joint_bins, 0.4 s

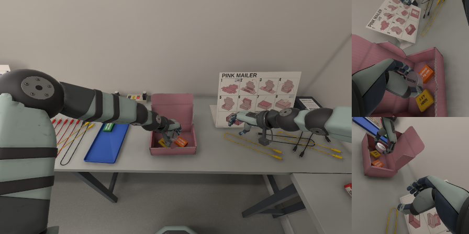R joints 151 46 4 116 0 -7 -68, 506 -252 975, 14 10 -99, 78 61 17, 40, tips 13 13 105, 17 65 105, 3 66 105, -10 66 102. L joints 123 11 37 103 13 4 -43, 518 8 902, 0 0 -100, -72 70 0, 38, tips 13 -14 104, 18 -64 105, 3 -65 105, -11 -59 102. Torso joints 714. Base. Head 0 47. Camera 134 -2 1447, 68 0 -73, 0 -100 0

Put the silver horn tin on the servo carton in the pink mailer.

129 128 128 129 128 129 128 128 128 128 128 128 128 128 128 128 128 128 128 128 92 102 126 88 122 132 128 73 128 128 128 128 128 128 128 128 128 128 128 128 128 128 128 128 128 128
